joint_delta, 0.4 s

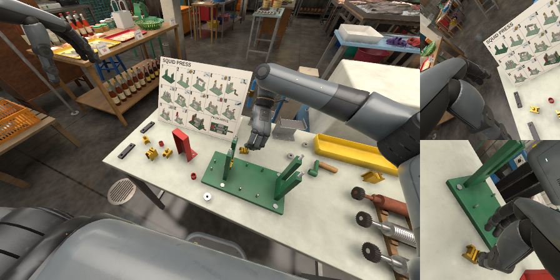R joints 83 41 -73 82 126 -105 -131, 508 -61 883, -4 21 -98, -99 -16 0, 39, tips 16 19 123, 26 75 125, 6 74 125, -15 74 121. L joints -22 85 67 123 97 -97 25, 395 435 1159, 0 0 -100, -100 0 0, 96, tips 17 13 122, 29 -106 123, 6 -107 125, -18 -107 121. Torso joints 561. Base. Head 14 50. Camera 124 19 1311, 62 16 -77, 25 -97 0

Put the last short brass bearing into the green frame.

R467453488469453524467500t500500500i500500500m500500500r500500500 L500500500501500500500500 B500500500
